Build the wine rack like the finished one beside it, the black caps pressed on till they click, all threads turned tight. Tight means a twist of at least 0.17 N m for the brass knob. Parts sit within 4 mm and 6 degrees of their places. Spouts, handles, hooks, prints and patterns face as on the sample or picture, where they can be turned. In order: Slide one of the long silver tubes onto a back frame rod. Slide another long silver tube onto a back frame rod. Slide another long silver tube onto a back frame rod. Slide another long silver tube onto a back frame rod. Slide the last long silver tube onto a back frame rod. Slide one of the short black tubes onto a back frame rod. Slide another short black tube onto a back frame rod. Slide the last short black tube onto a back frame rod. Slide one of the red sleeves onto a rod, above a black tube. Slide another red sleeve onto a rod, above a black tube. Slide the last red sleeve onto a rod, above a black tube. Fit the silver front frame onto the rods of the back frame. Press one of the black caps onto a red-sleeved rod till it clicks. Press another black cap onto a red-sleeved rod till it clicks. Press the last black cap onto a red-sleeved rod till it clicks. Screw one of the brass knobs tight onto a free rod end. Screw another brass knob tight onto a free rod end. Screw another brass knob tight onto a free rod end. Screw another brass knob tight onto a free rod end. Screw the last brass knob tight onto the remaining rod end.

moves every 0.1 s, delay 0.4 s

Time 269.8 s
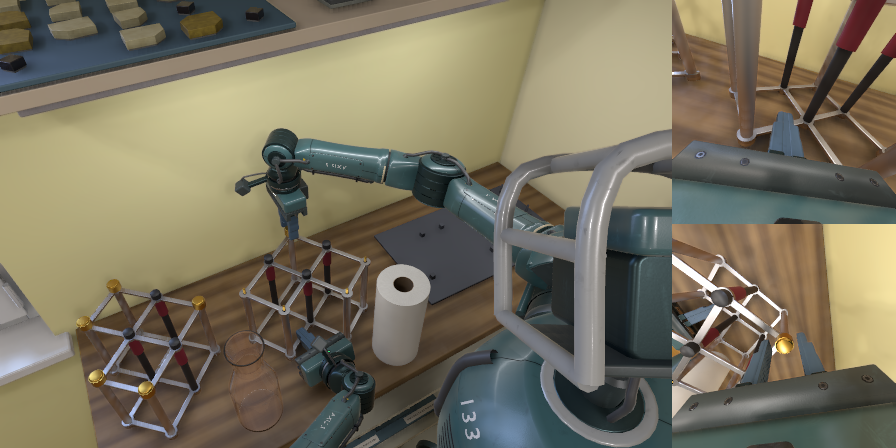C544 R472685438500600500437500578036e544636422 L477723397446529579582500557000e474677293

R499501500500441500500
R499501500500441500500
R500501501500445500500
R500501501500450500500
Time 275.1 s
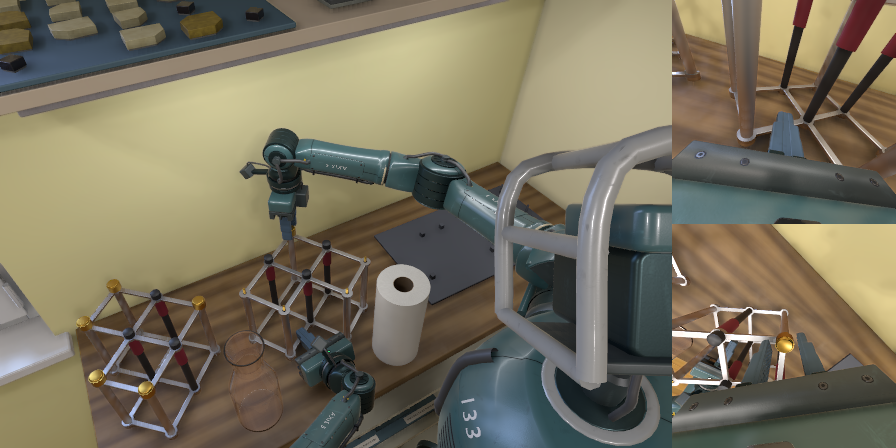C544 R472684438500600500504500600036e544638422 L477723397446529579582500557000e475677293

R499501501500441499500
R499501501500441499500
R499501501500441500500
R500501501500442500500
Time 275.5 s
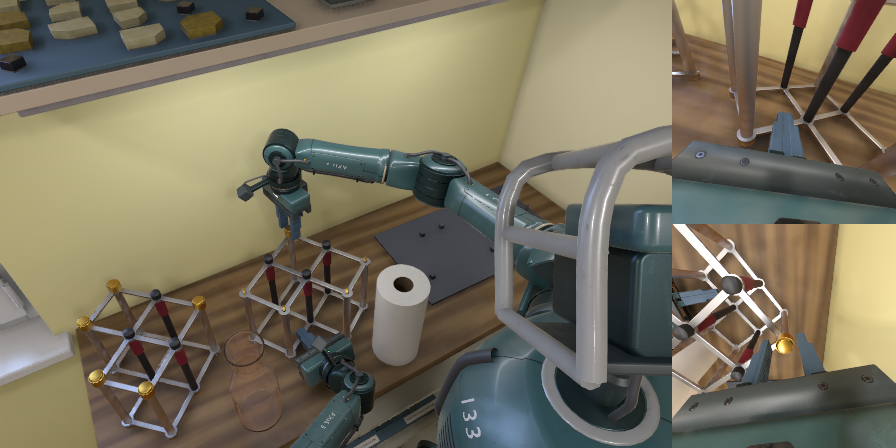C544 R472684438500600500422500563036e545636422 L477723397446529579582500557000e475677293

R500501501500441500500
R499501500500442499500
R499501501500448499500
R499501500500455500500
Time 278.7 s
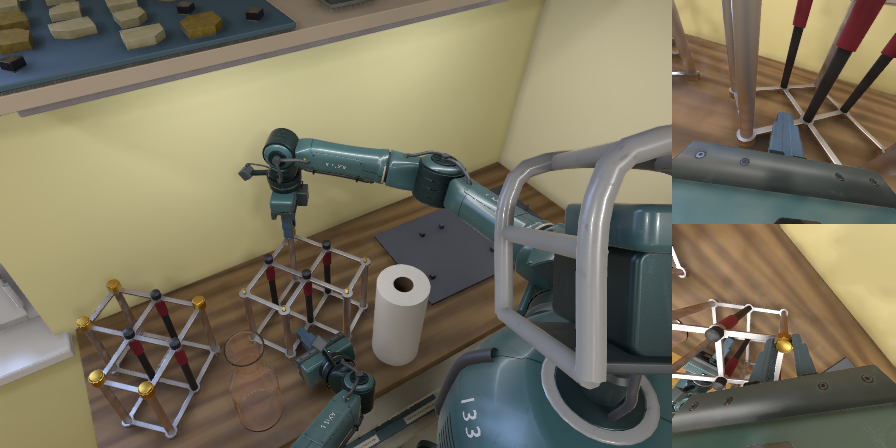C544 R472684438501600501515499599024e544637422 L477723397446529579582500557000e474677293

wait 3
R499501500500505500500
R499501500500511500500
R499501500499512500500
R500501500499508500500
hold
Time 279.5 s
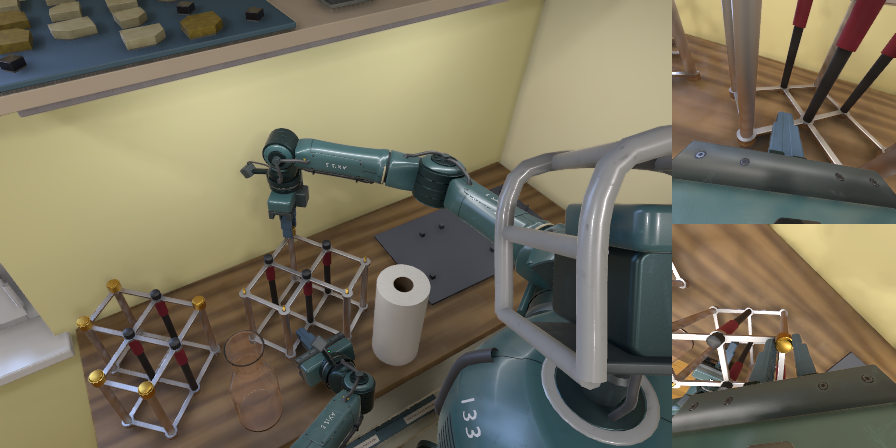C544 R472684438501600501518499598023e544637422 L477723397446529579582500557000e475677293

hold
R500501500500501500515
hold
hold
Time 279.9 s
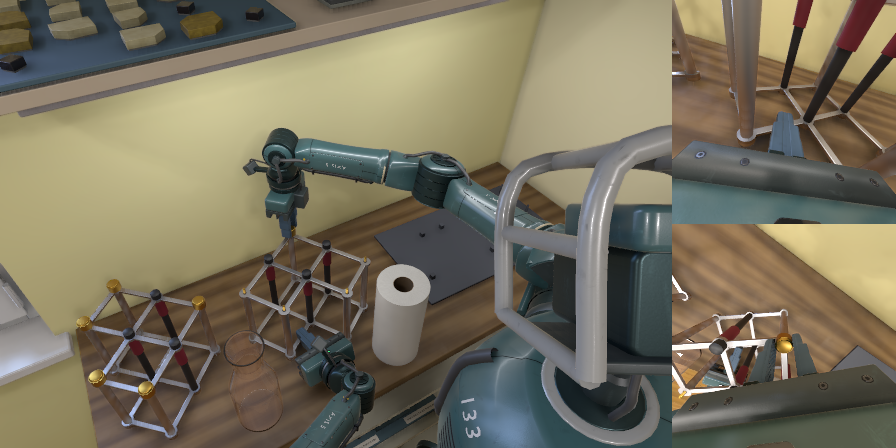C544 R472684438500600500529500596024e544637422 L477723397446529579582500557000e474677293

hold
hold
hold
R499499500
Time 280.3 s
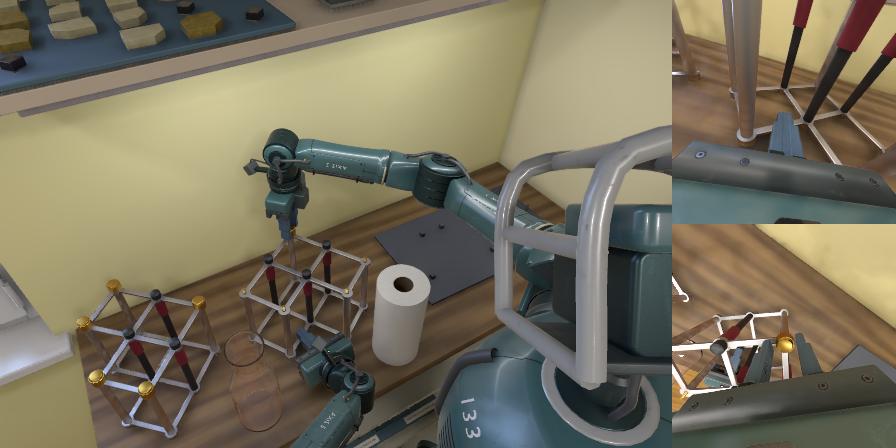C544 R472684438500600501530499596039e545637422 L477723397446529579582500557000e475677293

R500487501
R504476502500498500500
R522481506500493500500
R541495511500487500500
R553508514500484500500
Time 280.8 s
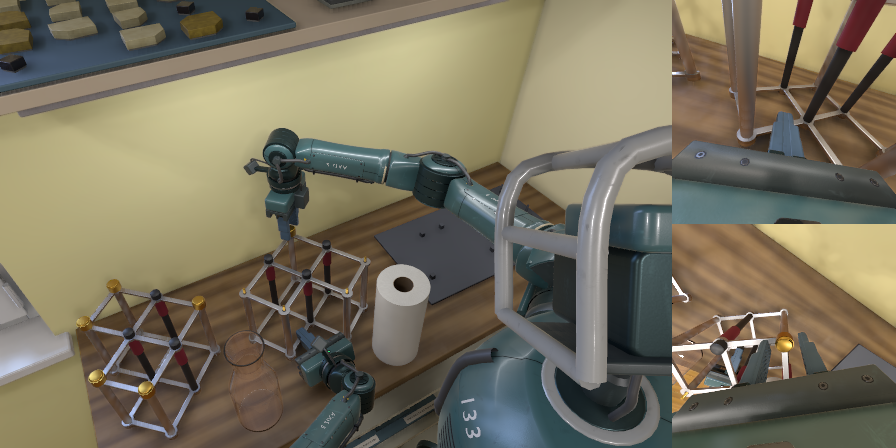C544 R472684438500600501530499595039e545637422 L477723397446529579582500557000e475677293

R555512514499483500500
R555515514499483499500
R554515514500484499500
R554515514500484500500
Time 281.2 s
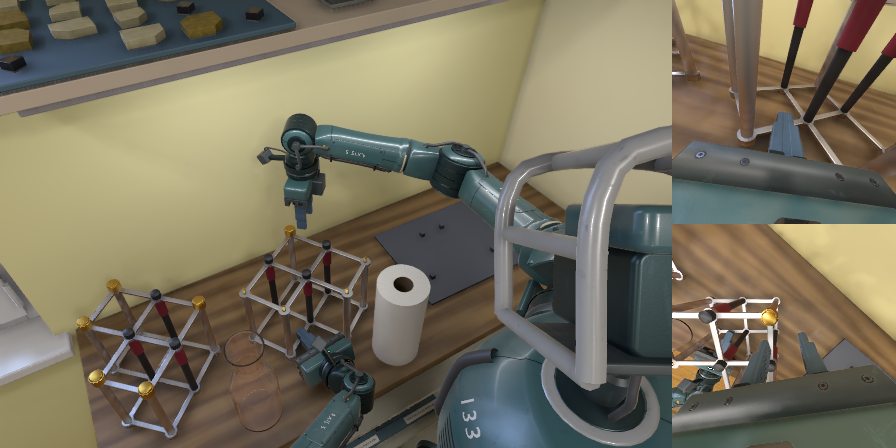C544 R487678441500600501515499599039e559636429 L477723397446529579582500557000e474677293

R554515514500484500500
R554515514500483500500
R554515514500483499500
R554514514499484499500
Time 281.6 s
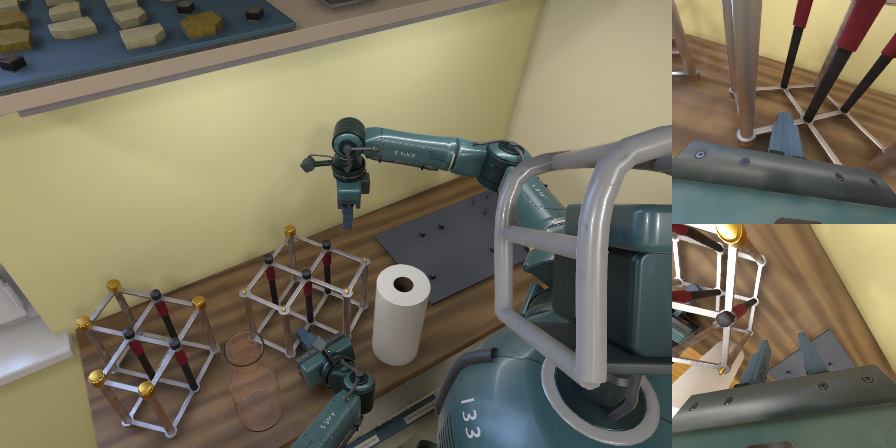C544 R510684446500600501491499600039e583638433 L477723397446529579582500557000e474677293

R554515513499484499500
R554515514500484500500
R554515514500483500500
R554514514500483500500
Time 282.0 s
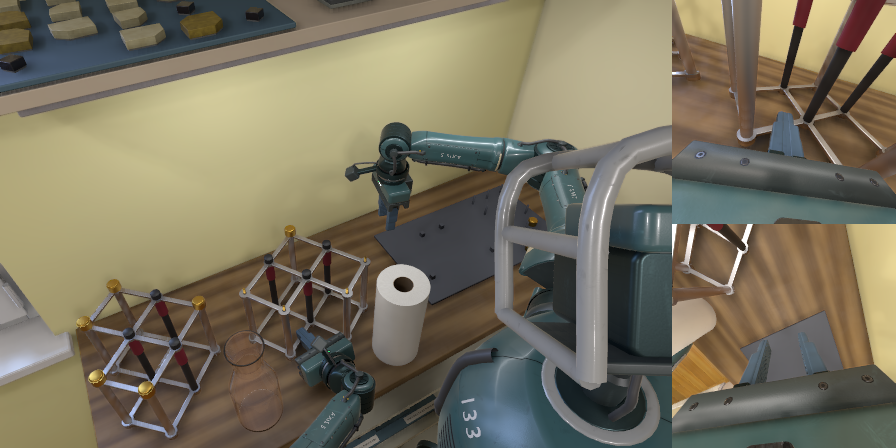C544 R533690450500600500468500595039e605635430 L477723397446529579582500557000e474677293

R554515513500483499500
R555515514500483499500
R554515514500484499500
R555514514500484500500
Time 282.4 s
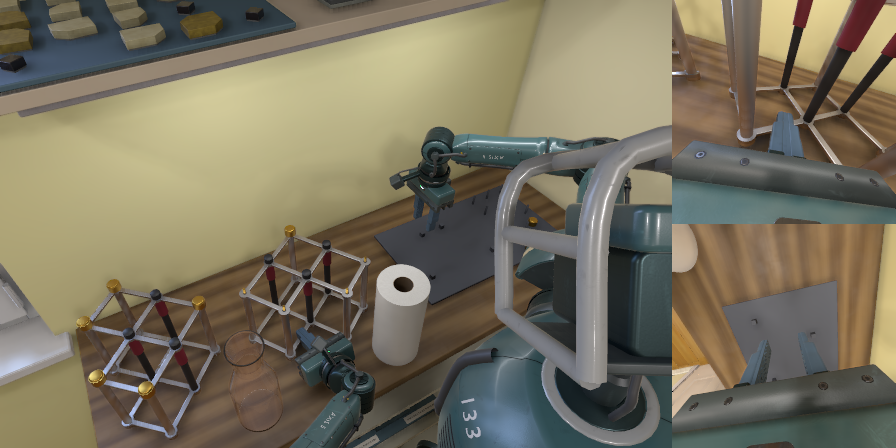C544 R553695454499600500449500586039e619631425 L477723397446529579582500557000e474677293

R554514513500483500500e520490483
R554514514500483500500
R554515514500483499500
R555515514500483499500
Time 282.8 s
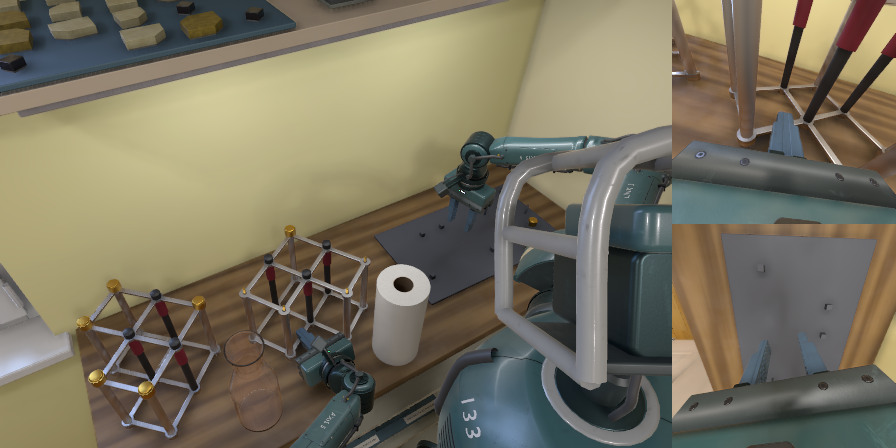C544 R579701459499600500428500570039e633622415 L477723397446529579582500557000e474677293

R554515513500483499500
R555515514500483499500
R553516513500484499500e505504496
R542515511500486500500e503508499
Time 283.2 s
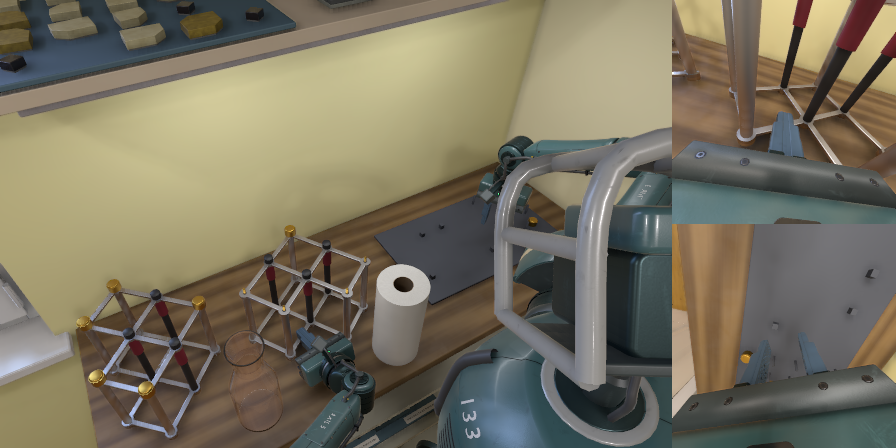C544 R601707464499600499414500551039e639619409 L477723397446529579582500557000e474677293

R529513508500490500500e501507500
R515507504500495499500
R505503501500498499500
hold
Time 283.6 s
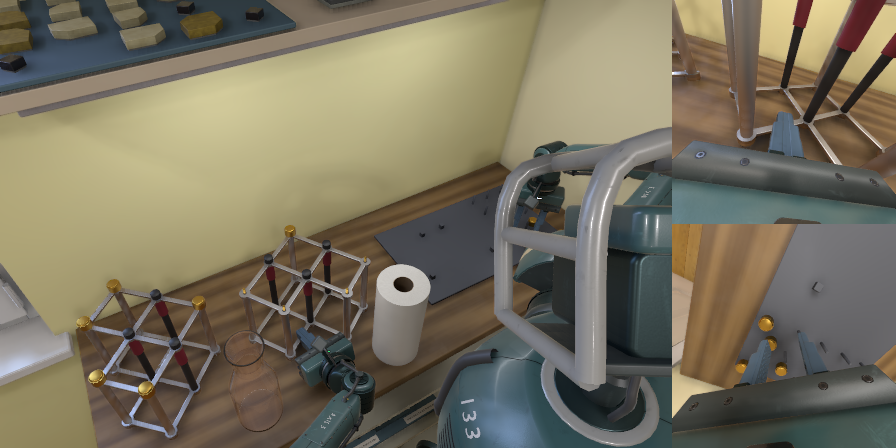C544 R623713468499600499405500531039e641620407 L477723397446529579582500557000e474677293

hold
R500505502
R502511503
R502517503
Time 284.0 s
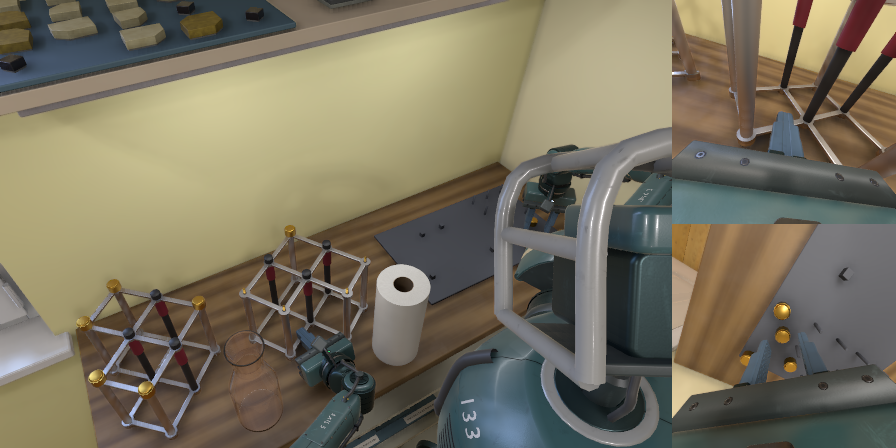C544 R627715469500600499403500526039e641621408 L477723397446529579582500557000e474677293

R501520502500501499500
R499518501
R500512500
R500506500
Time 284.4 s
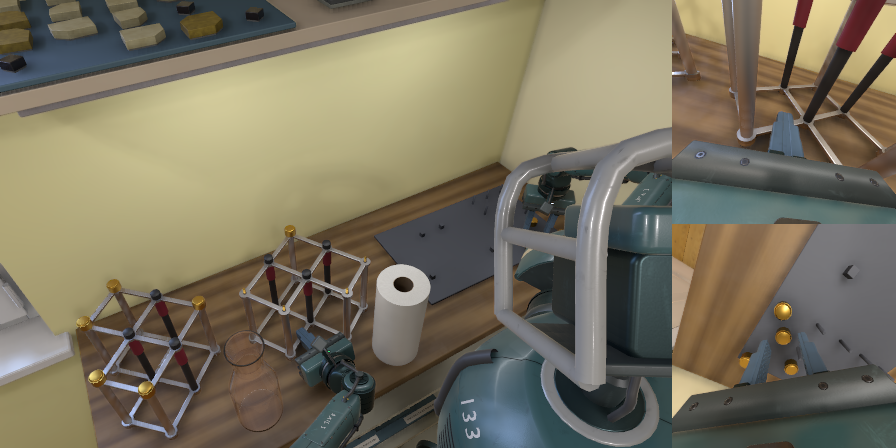C544 R628719469500600499403500526039e640623409 L477723397446529579582500557000e474677293

hold
hold
hold
R500500501500500500478
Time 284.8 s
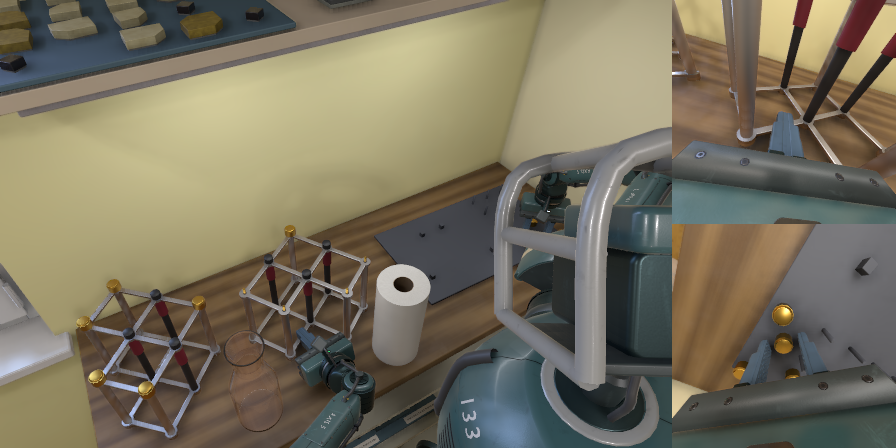C544 R628724469500600499404501527039e638624412 L477723397446529579582500557000e474677293

hold
hold
R499501500
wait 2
R500501500500500500491
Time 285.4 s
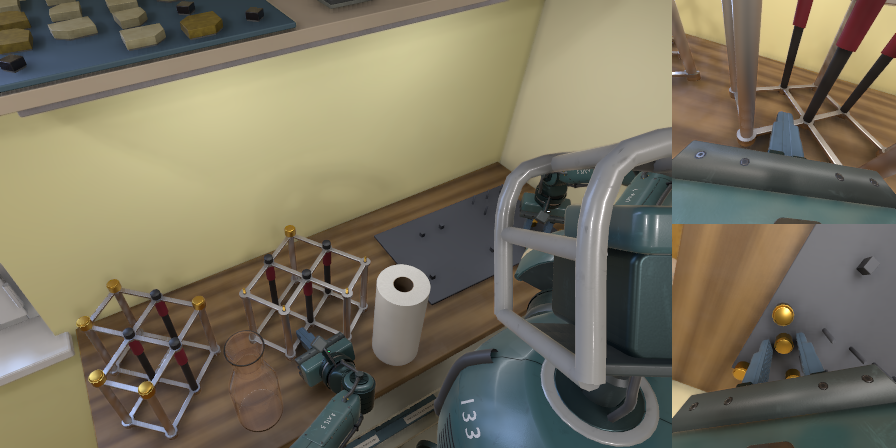C544 R628724469500600499404501527026e638624412 L477723397446529579582500557000e474677293

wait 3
R499487500
R495474499500499500500
R480468492500495500500
R464472484500490500500
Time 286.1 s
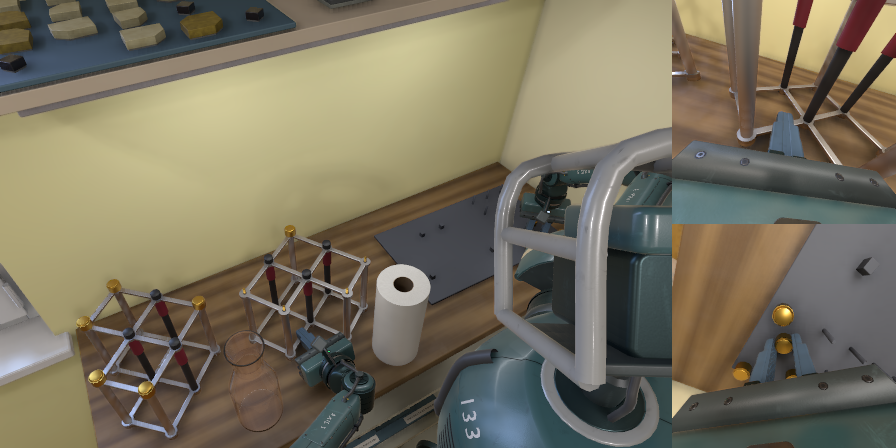C544 R628724469500600499404501527023e638624412 L477723397446529579582500557000e474677293

R453477479500487500500e506491492
R450480478500487500500e503496496
R450482479499487500500e500499500
R449483478499487500500
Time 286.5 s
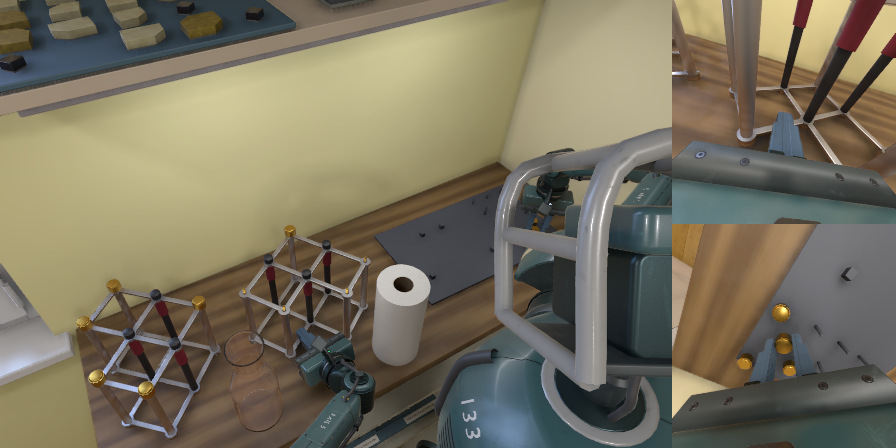C544 R622714467500600499402500522023e641619407 L477723397446529579582500557000e474677293

R449484478500487501500
R449484477500487501500
R449483477499486500500
R449483477499486500500
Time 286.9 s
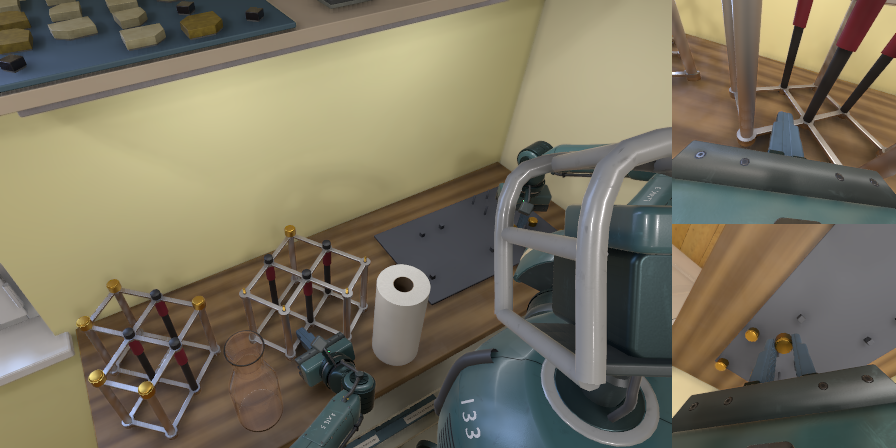C544 R602706459501600499400501503023e642618407 L477723397445529578582500557000e474677293

R449483478500487500500
R450483478500487500500
R449483477499487500500
R449484478499487501500
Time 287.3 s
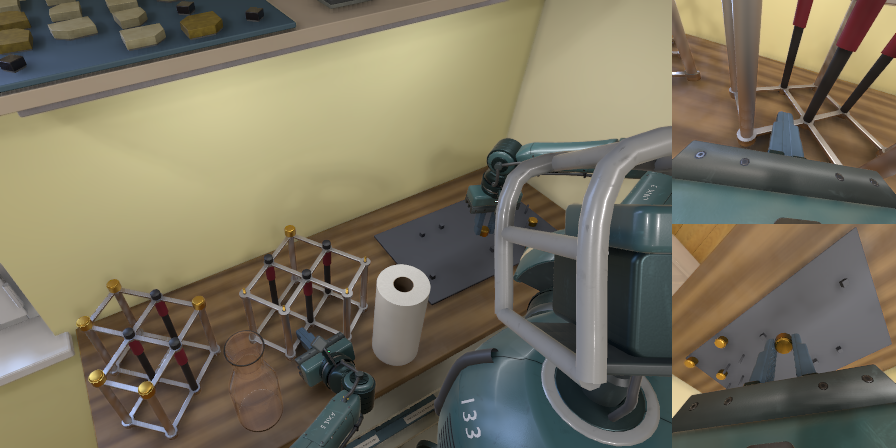C544 R581699450501600500401501484023e637620411 L477723397445529579582500557000e474677293

R449483478500486501500
R449483477500486500500
R450483477500487500500
R450484478500487500500
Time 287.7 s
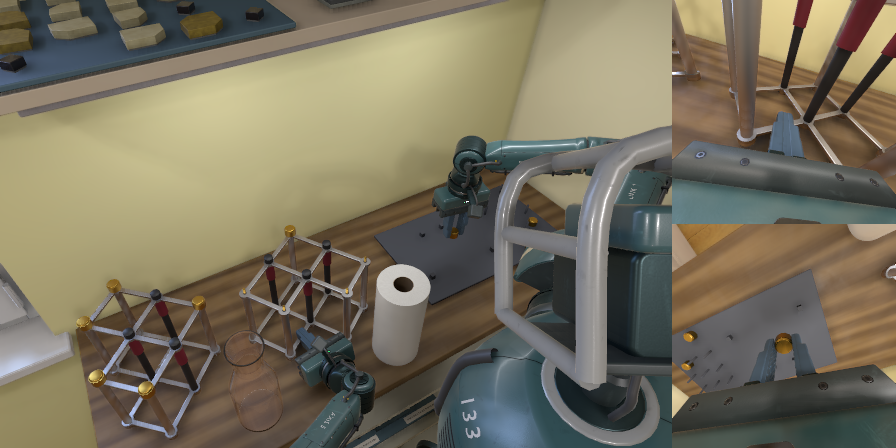C544 R560692441501600500406501465023e628626420 L477723397445529578582500557000e474677293

R450484478500487500500e448512515
R449484477499487500500e445510511
R449484477499486500500e443508507
R449487477500486500500e443507503
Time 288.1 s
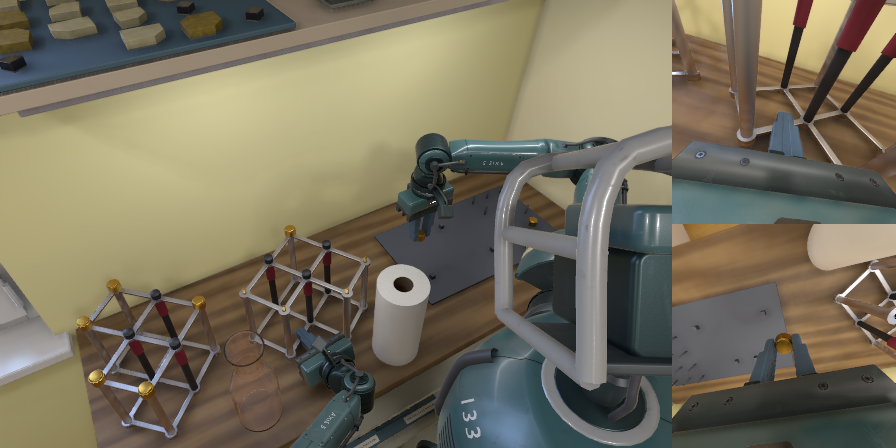C544 R539684433501600500415501448023e610634429 L477723397445529579582500557000e474677293

R448492477500486500500e443504499
R448497477500486500500
R447499477500486501500
R448500476500486501500
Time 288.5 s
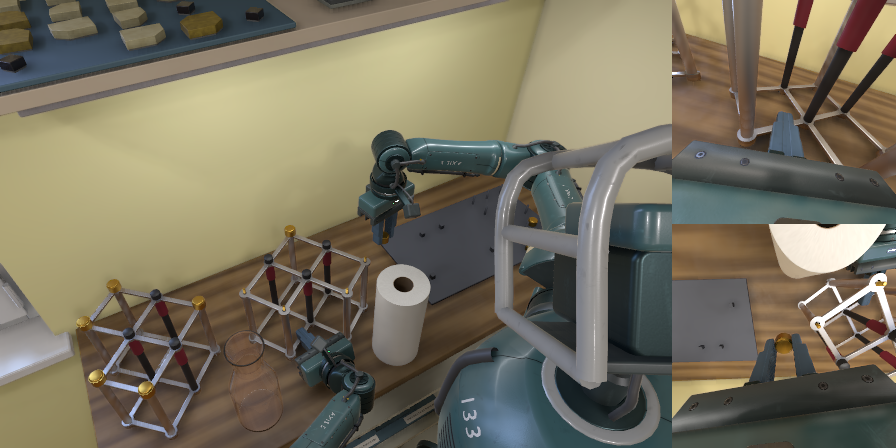C544 R518678424501600499427500432023e586638433 L477723397445529578582500557000e475677293

R448500476500486500500e450492484
R448500477500486500500e449487480
R447500477500486501500
R447501477500486501500
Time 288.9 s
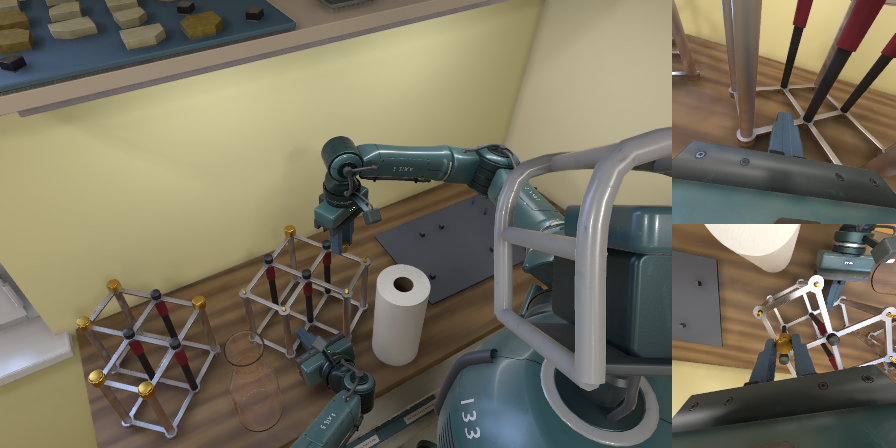C544 R496676415501600500442500419023e563639430 L477723397445529579582500557000e474677293

R448502477500486501500
R449503478500487501500
R459507482500489500500
R472509488500492500500
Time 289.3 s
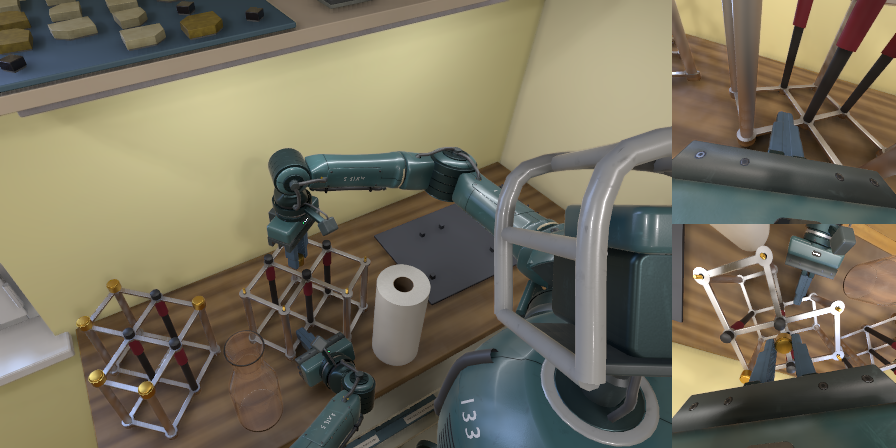C544 R474676406501600499460500409023e542635420 L477723397445529579582500557000e474677293

R485507495
R495503500500499501500
hold
R500501501
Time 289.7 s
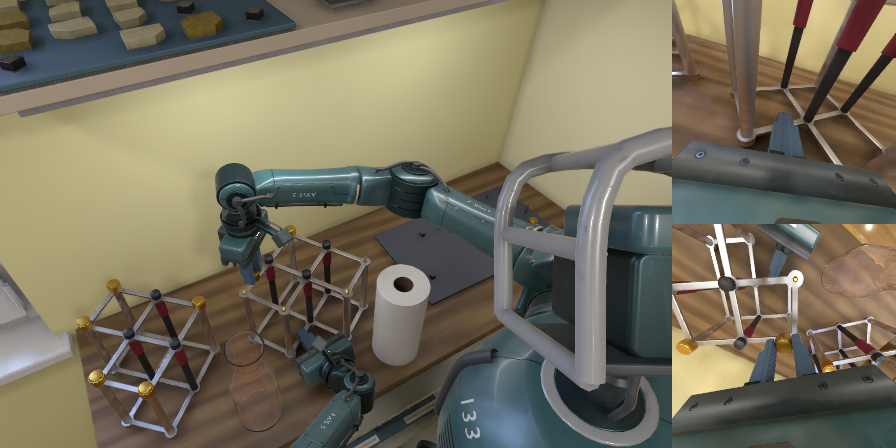C544 R455677398502600500476500403023e526633407 L477723397445529579582500557000e474677293

R499502501
R499506501
R499511501
R499515501
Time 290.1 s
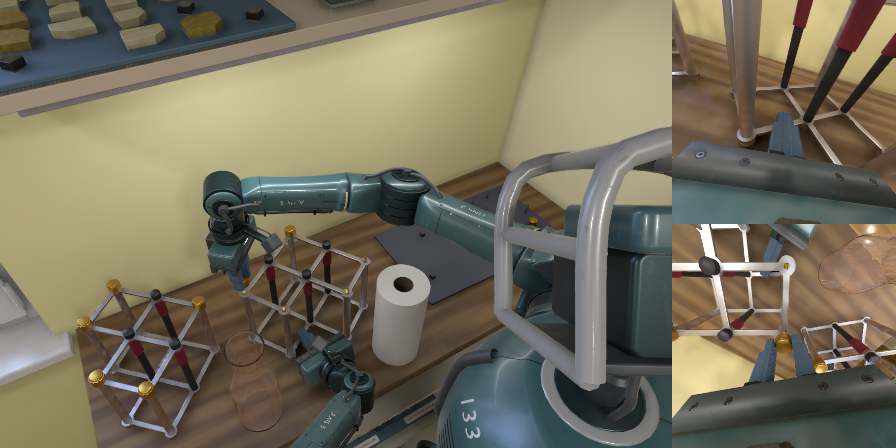C544 R453678397501600500478500402023e526633406 L477723397446529579582500557000e474677293

R499517501
R500512501501500500500
hold
hold
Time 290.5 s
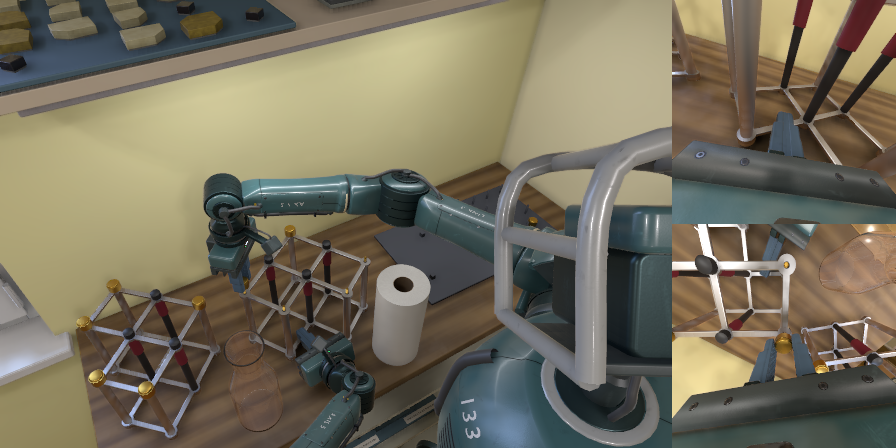C544 R453681397501600500478500402023e526635406 L477723397446529579582500557000e474677293

R499502501500516500500
R499502501500533500500
R499502501500547500500
R499502501500554500500
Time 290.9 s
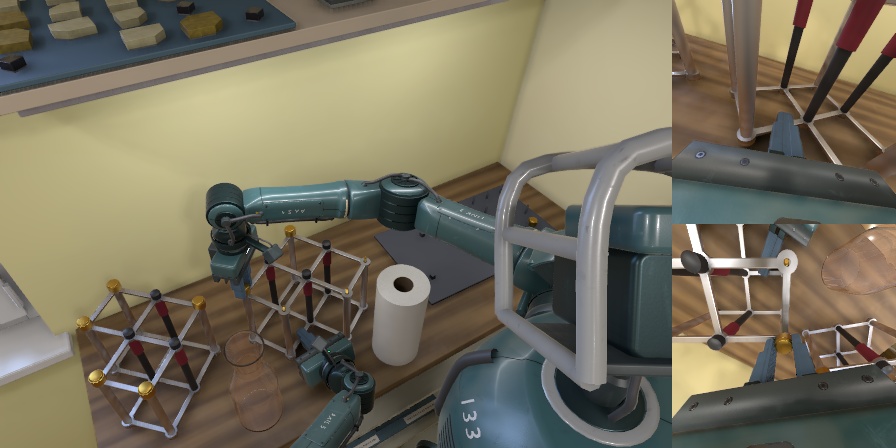C544 R453685397501600500478500402023e526636406 L477723397446529579582500557000e474677293

R499502501500558500500
R499502501500559500500
R499502501500559500500
R499502501500559500500
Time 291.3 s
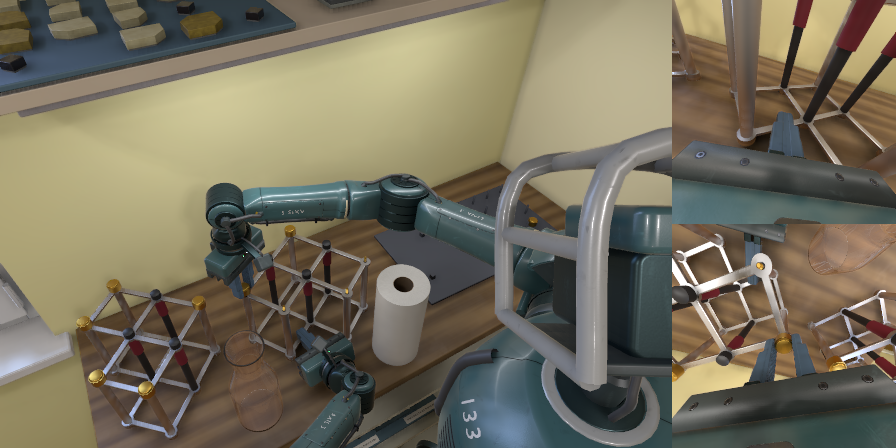C544 R453685397501600500435501424023e526637406 L477723397446529579582500557000e474677293

R499502501500559500500
R499502501500559501500e499507499
R499502501500559501500
R499502501500559500500
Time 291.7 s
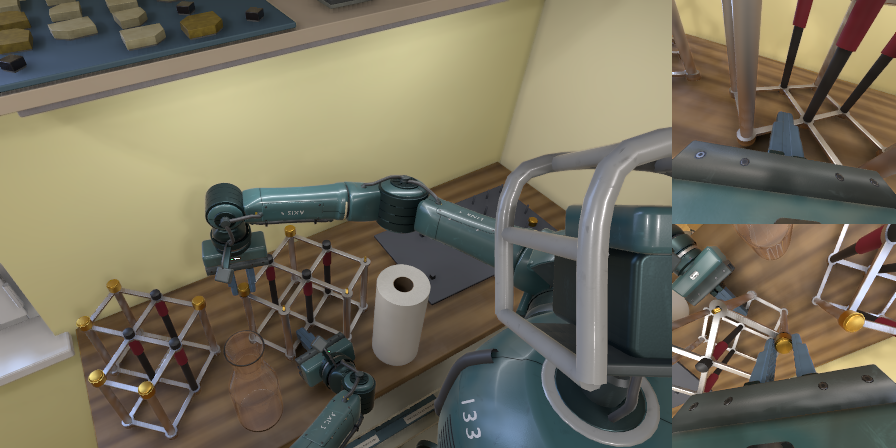C544 R453685397501600500400501498023e525637406 L477723397446529579582500557000e474677293

R499502501500559500500
R499502501500559501500
R499502501500559501500
R499502501500558500500
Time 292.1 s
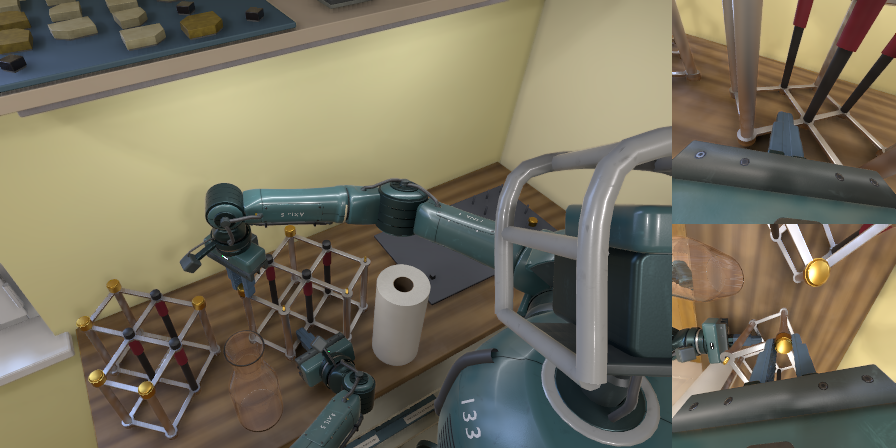C544 R453685397501600500431500573023e525639405 L477723397445529579582500557000e474677293

R499502501500558500500
R499502501500559500500
R499502501500559500500
R499502501500559500500e500509497
